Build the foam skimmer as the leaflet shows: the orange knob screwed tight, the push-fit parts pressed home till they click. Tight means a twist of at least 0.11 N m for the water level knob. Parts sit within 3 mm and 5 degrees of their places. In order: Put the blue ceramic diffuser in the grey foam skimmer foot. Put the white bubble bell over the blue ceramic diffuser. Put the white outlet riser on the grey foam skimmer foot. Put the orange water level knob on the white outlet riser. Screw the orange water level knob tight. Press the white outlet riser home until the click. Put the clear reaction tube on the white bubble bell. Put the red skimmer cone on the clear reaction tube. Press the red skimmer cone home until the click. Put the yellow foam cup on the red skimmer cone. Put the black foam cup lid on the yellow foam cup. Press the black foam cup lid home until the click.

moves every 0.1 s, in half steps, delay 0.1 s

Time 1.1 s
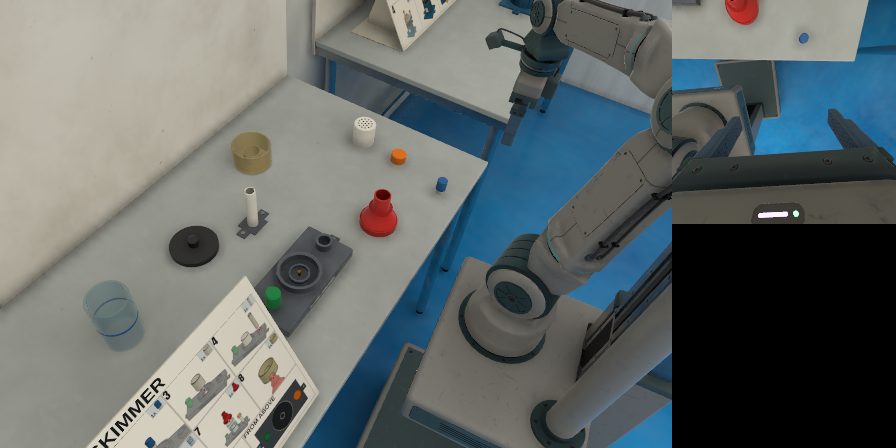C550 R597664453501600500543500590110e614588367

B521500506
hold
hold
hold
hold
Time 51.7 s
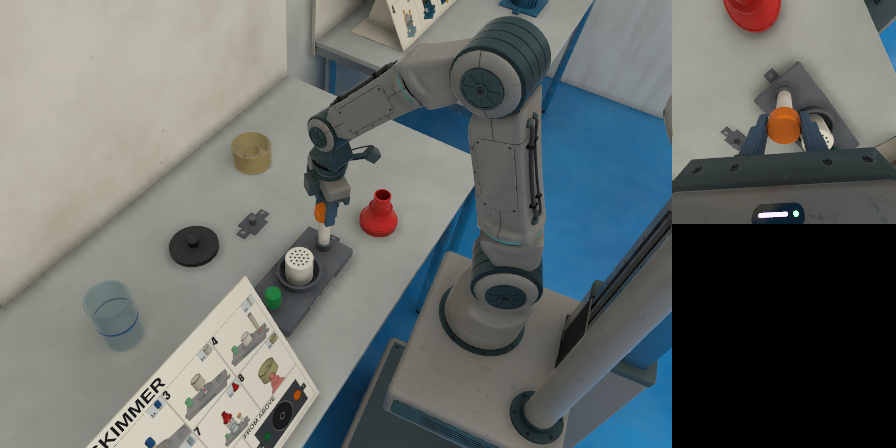C550 R509711430498600499530500405039e558592389

R497508500500576500500
R497504500500532500521
R499502499
R500500500
hold
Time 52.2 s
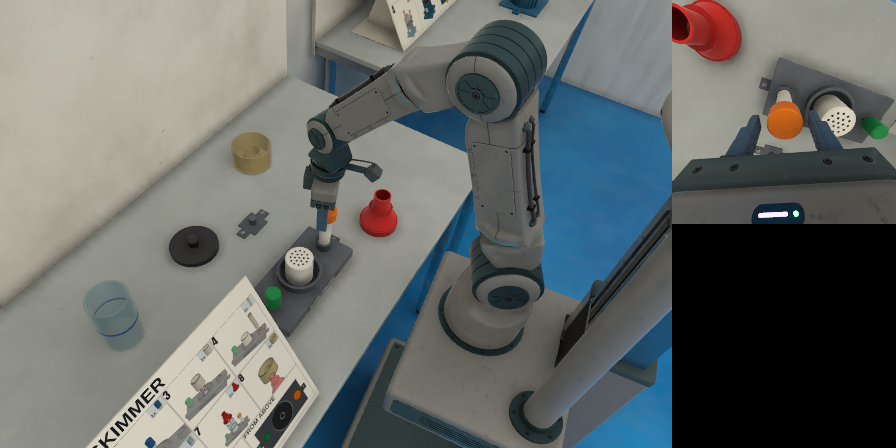C550 R509711430499600500487500401060e557592387

R500498500500494500500
R500500500500454500500
R500500500500410500500
R500500500501386501500
R500500500501380501500
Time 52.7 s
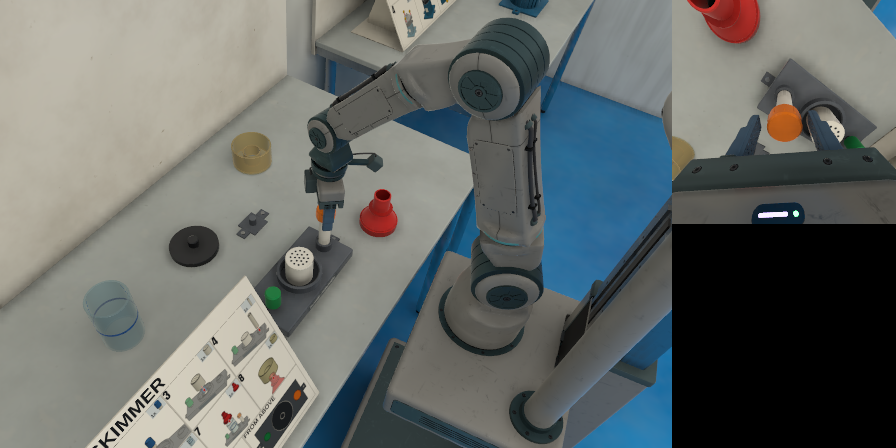C550 R509711430499600500526500403060e558592388

R500500500500380500500
R500500500501380499500
R500500500501380499500
R501500499501378501500
R500500500501378501500
